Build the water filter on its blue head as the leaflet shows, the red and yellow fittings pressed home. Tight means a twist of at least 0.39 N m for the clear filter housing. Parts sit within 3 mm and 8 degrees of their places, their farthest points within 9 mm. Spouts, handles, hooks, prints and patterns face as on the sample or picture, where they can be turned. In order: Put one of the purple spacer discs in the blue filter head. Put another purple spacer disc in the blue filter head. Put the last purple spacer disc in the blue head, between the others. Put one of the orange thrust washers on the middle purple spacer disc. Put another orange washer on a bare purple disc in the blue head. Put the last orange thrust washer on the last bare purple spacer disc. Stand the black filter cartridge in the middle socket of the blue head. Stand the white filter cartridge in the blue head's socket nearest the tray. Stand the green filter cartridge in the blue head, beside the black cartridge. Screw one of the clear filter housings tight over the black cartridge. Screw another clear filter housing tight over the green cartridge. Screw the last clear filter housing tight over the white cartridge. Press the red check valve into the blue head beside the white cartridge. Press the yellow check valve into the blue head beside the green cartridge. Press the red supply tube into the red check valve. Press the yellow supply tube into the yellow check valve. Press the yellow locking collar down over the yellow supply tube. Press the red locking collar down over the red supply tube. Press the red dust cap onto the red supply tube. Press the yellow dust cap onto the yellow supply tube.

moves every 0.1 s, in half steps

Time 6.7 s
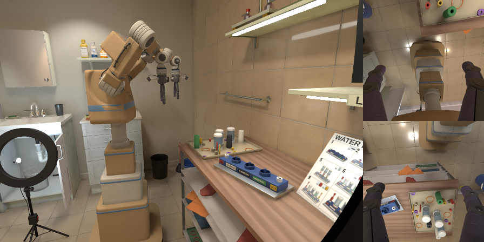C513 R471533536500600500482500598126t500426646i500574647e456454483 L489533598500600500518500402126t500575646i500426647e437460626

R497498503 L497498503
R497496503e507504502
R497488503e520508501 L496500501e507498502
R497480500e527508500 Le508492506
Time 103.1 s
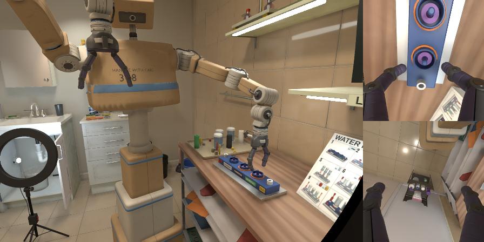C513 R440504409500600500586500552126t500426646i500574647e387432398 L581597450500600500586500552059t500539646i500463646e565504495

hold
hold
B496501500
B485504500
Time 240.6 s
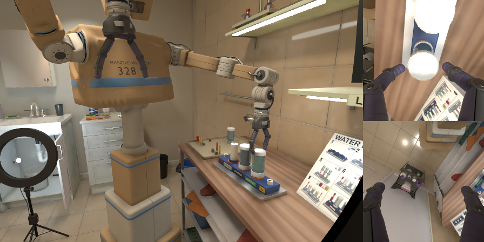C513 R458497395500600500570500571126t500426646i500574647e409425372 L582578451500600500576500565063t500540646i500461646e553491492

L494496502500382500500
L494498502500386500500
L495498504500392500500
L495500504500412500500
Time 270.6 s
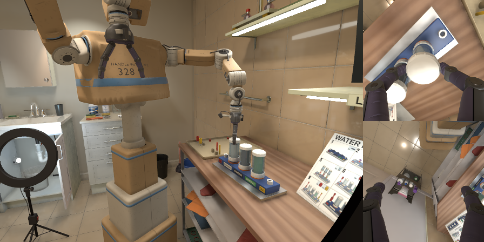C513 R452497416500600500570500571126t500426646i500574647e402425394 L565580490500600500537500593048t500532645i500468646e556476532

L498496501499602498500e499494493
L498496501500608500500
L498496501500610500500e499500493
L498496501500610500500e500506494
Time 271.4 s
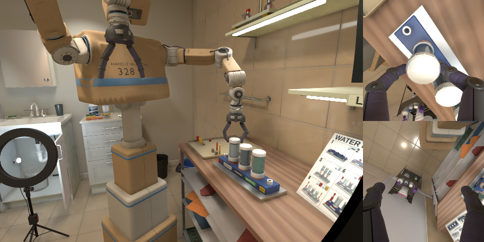C513 R452497416500600500570500571126t500426646i500574647e402425394 L566580490500600500594500467048t500532645i500468646e556475531

L497496500500608500500e499504493
L497496500500610500500
L497496500498612501500e500506497
L497496500500612500500
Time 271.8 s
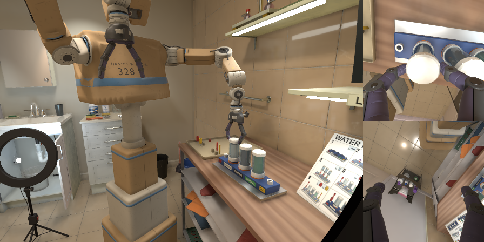C513 R452497416500600500570500571126t500426646i500574647e402425394 L566580490499600500545500411048t500532645i500467646e556475531

L497496500499610498500e500504497
L497496500499610498500e500508500
L497496500500608500500
L497496500500610500500e497502497
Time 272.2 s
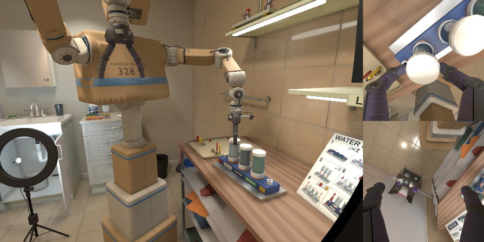C513 R452497416500600500570500571126t500426646i500574647e402425394 L565580490500600500470500405048t500532645i500467646e556476531

L497496500500612500500
L497496500500612500500
L497496500500608500500
L497496500498598501500
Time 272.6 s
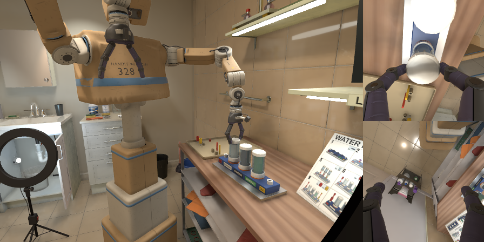C513 R452497416500600500570500571126t500426646i500574647e402425394 L565580490500600501412500453048t500532645i500467646e555474529

L497498500498582501500t500474492i500538486
L497496500500548500500t500491498i500514497
L497496500499518498500t500501500i500499500
Lt500503500i500497500
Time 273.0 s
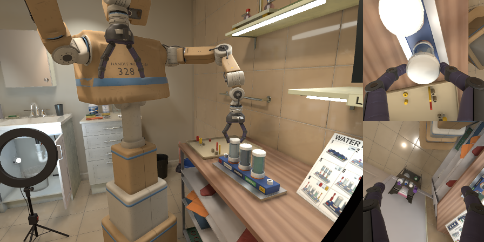C513 R452497416500600500570500571126t500426646i500574647e402425394 L565581490500600500401500490050t500533646i500466646e555472528

Lt500504500i500496500
hold
hold
Lt500501500
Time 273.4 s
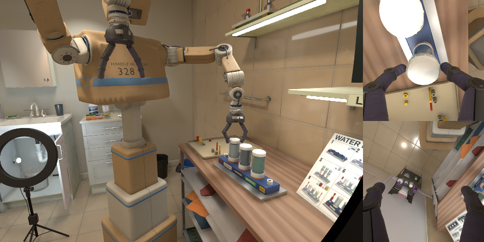C513 R452497416500600500570500571126t500426646i500574647e402425394 L565580489500600500401500490057t500537646i500463646e555472529

L497496503501498502500t500503500i500498500
L498488504500484500500
L498480501500464500500
L498482501500432500500
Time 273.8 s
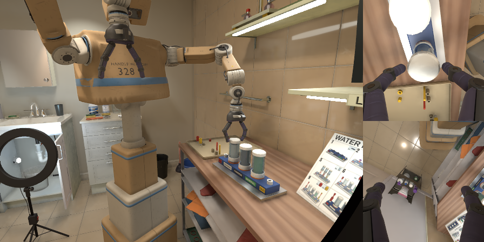C513 R452497416500600500570500571126t500426646i500574647e402425393 L565578490500600500404500473061t500540646i500462646e555471530

L497490503500406500500
L497496503500392500500
L498498501500390500500
L498498501501390502500
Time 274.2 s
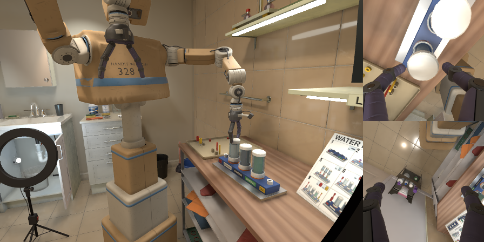C513 R452497416500600500570500571126t500426646i500574647e402425393 L566578490500600499448499415061t500540646i500461646e556475532

L498498501503390500500
L496496501502390499500
L496496501500388500500
L496496501500388500500
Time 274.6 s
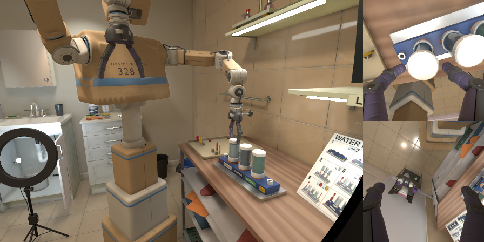C513 R452497416500600500570500571126t500426646i500574647e402425393 L565578490499600500522500403062t500540646i500461646e556479534

L498498501500390500500e499514498
L497498500500388500500
L497496500500390500500
L496496501502390499500
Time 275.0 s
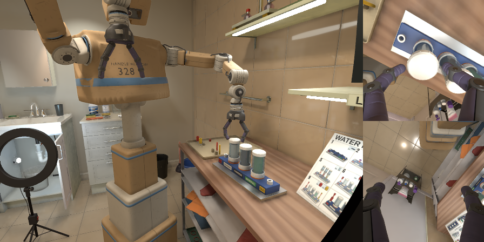C513 R452497416500600500570500571126t500426646i500574647e402425394 L565578490500600500585500447062t500540646i500461646e556482536

L496496501502392499500
L498498501500390500500
L498498501500388500500
L497498503500388500500
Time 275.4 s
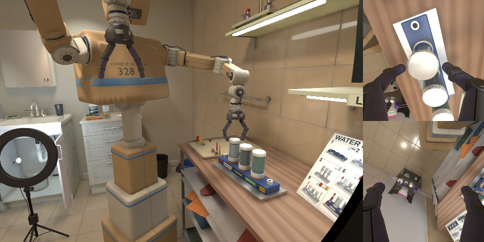C513 R452497416500600500570500571126t500426646i500574647e402425393 L566578490500600500598500522062t500540646i500461646e555485537

L496496501500388500500
L497496500500392500500e499502493
L497498500500394500500
L497500500500416500500e499500493
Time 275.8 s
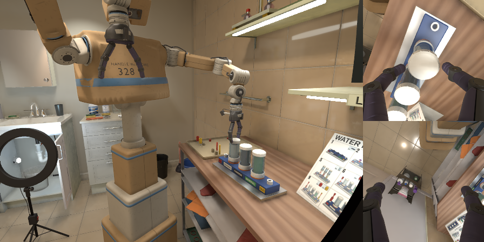C513 R452497416500600500570500571126t500426646i500574647e402425394 L565578489500600500557500582062t500540646i500461646e555487537

L497504503500442500500
L498502501500472500500
hold
hold
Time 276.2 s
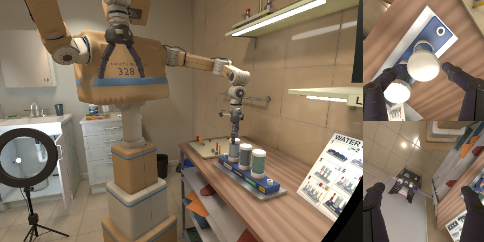C513 R452497416500600500570500571126t500426646i500574647e402425394 L566579490500600500541500591062t500540646i500461646e555488537

hold
Lt500495500i500505500
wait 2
Lt500495500i500505500
Lt500499500i500501500
Lt500487498i500519496
Lt500475493i500537487
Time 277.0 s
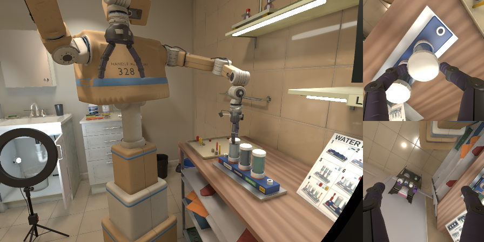C513 R452497416500600500570500571126t500426646i500574647e402425394 L566579490500600500541500591051t500534646i500467646e555488537

Lt500466487i500548478
L496496501500516500500
L496496501500546500500t500465487i500548477
L496496501500578500500t500466487
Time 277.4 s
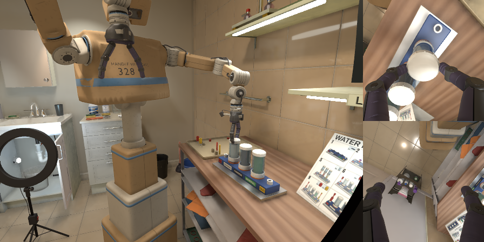C513 R452497416500600500570500571126t500426646i500574647e402425394 L566579490500600500559500581048t500533645i500468646e555487537

L494496500500600500500
L494496500500612500500
L494496500500616500500
L494496502499616498500e504480486
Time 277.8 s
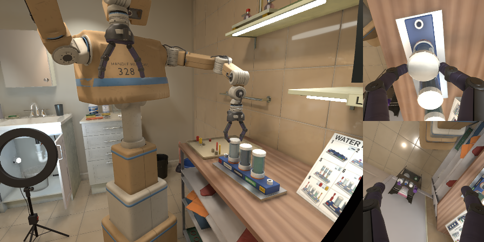C513 R452497416500600500570500571126t500426646i500574647e402425394 L565579489499600500599501515048t500533645i500468646e555485536

L494496502499616498500
L494496502500616500500
L496496501500618500500
L496496501500618500500
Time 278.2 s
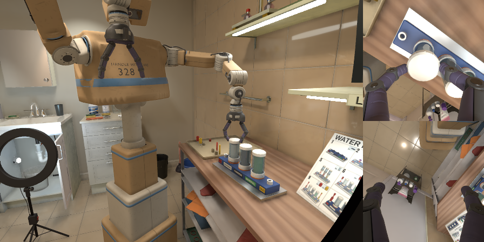C513 R452497416500600500570500571126t500426646i500574647e402425394 L565579489499600500579500438048t500533645i500468646e556481535

L496496501499616498500
L497496503499614498500
L497496503500616500500e498480483
L497496503500618500500
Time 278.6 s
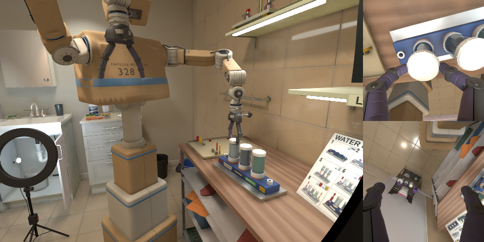C513 R452497416500600500570500571126t500426646i500574647e402425394 L565579490499600500509500400048t500533645i500468646e556477533

L497496503499618498500
L497496503499616498500
L498496501500614500500e498498491
L498496501500616500500
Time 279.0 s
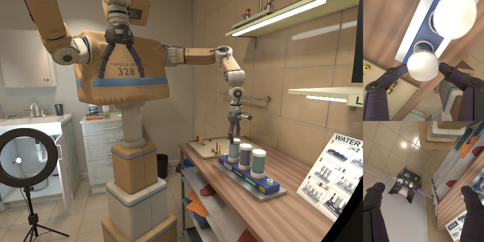C513 R452497416500600500570500571126t500426646i500574647e402425394 L565580490500600501433500426048t500533645i500468646e556474531

L498496501498618501500
L498496501498608501500
L498496501500596500500
L497496500499568498500t500482495i500527492
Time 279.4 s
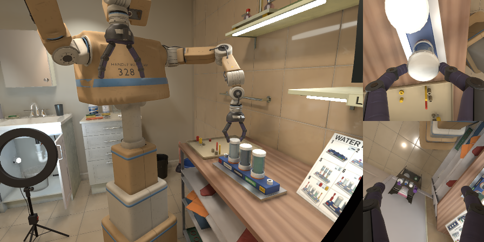C513 R452497416500600500570500571126t500426646i500574647e402425394 L565580490500600500401500488048t500533645i500468646e555472529

L497496500500534500500t500499500i500500501
L497496500498510501500t500502500i500498500
Lt500504500i500496500
Lt500505500i500495500
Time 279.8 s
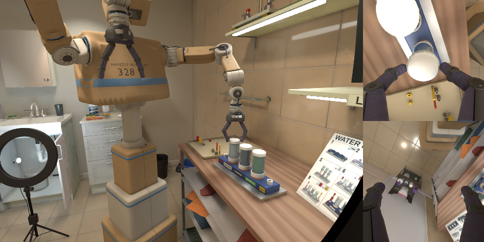C513 R452497416500600500570500571126t500426646i500574647e402425394 L565579490500600500400500497054t500535645i500464646e555471529

Lt500506500i500495500
Lt500503500i500497500
hold
L497494503500490500500
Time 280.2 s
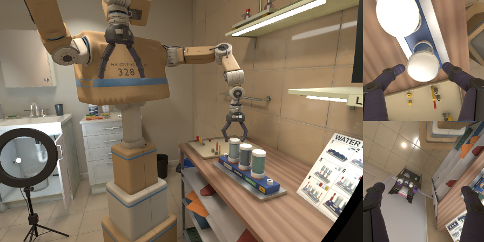C513 R452497416500600500570500571126t500426646i500574647e402425394 L565579490500600500400500496063t500540645i500460647e555471529

L497490500500476500500t500500501
L497490500502450499500
L497494500502420499500
L497496500500400500500
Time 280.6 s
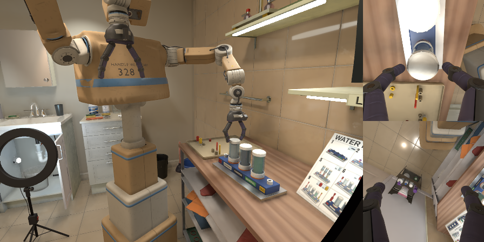C513 R452497416500600500570500571126t500426646i500574647e402425394 L565578490500600500410500456063t500540646i500460647e556472530

L498496501500392500500
L497498503500390500500
L496498501500392500500
L498496501500392500500
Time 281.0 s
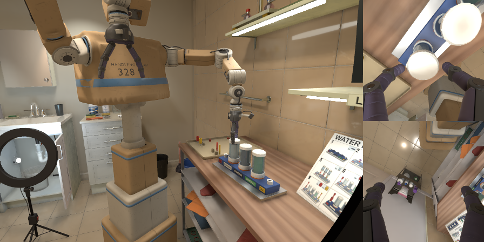C513 R452497416500600500570500571126t500426646i500574647e402425394 L565578490500600500467500406063t500540646i500460647e556476533

L498496501500392500500
L497498500500390500500
L496498501500390500500
L496496501500392500500
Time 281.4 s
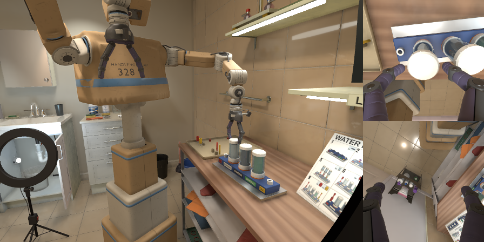C513 R452497416500600500570500571126t500426646i500574647e402425394 L565578490500600499543500409063t500540646i500460647e556480535

L498496501500390500500
L498496501501392502500
L496498501501390502500
L496498501502390499500
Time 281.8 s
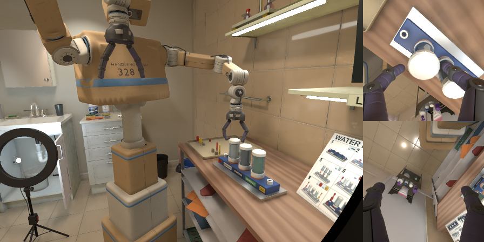C513 R452497416500600500570500571126t500426646i500574647e402425394 L565578490499600500593501464063t500540646i500460647e556484536

L497498500502390499500
L498496501500388500500
L497496500500392500500
L497496503500390500500e499502493
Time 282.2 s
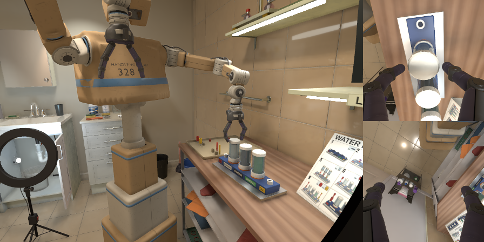C513 R452497416500600500570500571126t500426646i500574647e402425394 L565578490500600500592500539063t500540646i500460647e555487537

L496498501500392500500
L497498500500404500500
L496504501500430500500e498508494
L498502501500458500500
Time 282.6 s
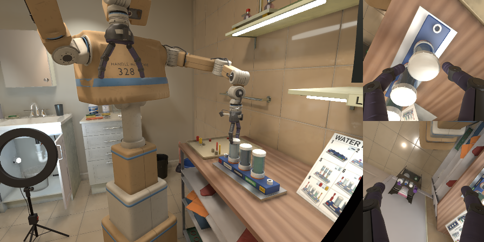C513 R452497416500600500570500571126t500426646i500574647e402425394 L565579490500600500553500585063t500540646i500460647e555488537

L498500501500482500500
hold
L496498501
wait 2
Lt500495500i500505500
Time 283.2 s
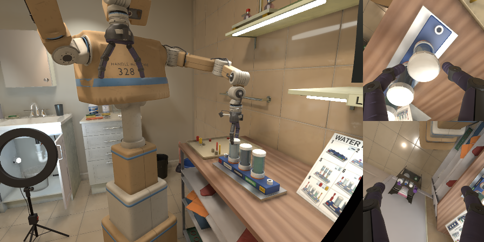C513 R452497416500600500570500571126t500426646i500574647e402425394 L565579490500600500550500587063t500540646i500460647e555488537

hold
Lt500495500i500505500
Lt500494500i500505500
Li500505500
Lt500500499i500505500
Lt500495499i500507499
Lt500489497i500514497
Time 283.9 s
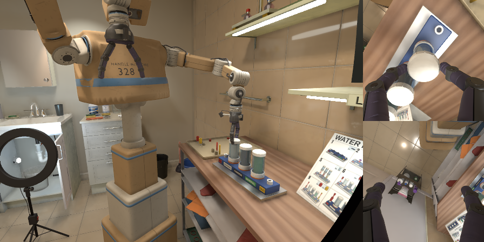C513 R452497416500600500570500571126t500426646i500574647e402425394 L565579490500600500550500587052t500535646i500467647e555488537

L497496500500506500500t500484497i500520495
L497496500500532500500
L497496500500560500500t500485497i500520495
L496496501499588498500
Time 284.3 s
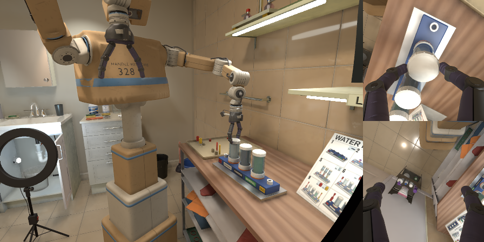C513 R452497416500600500570500571126t500426646i500574647e402425394 L565580490500600500572500570049t500533646i500467646e555488537

L496496501499602498500
L496496501500612500500
L496496501500612500500
L496496501500610500500e501480489
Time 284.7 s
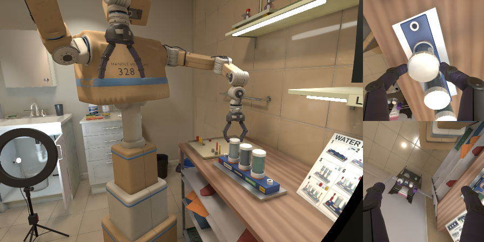C513 R452497416500600500570500571126t500426646i500574647e402425394 L565580490500600500600500499049t500533646i500467646e555485536

L496496501500610500500
L496496501500612500500
L496496501500612500500
L496496501500612500500
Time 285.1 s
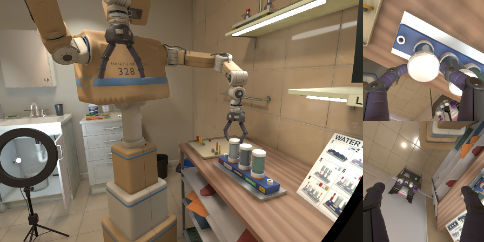C513 R452497416500600500570500571126t500426646i500574647e402425393 L565580490499600500571500429049t500533646i500467646e556481535

L496496501499612498500
L496496501499612498500
L496496501500612500500e498478483
L496496501500610500500
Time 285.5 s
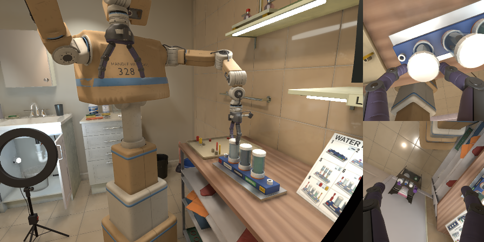C513 R452497416500600500570500571126t500426646i500574647e402425394 L565580490500600500499500400049t500533646i500467646e556478533

L496496501500614500500
L497496503500610500500
L497496503500612500500e498496491
L497496503500610500500
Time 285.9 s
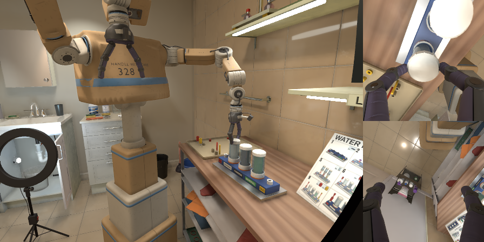C513 R452497416500600500570500571126t500426646i500574647e402425394 L565580490500600500429500429049t500533646i500467646e556475531

L497496503500608500500
L497496503500600500500
L497496503500582500500t500489498i500515497
L497496503500550500500t500496499i500505499
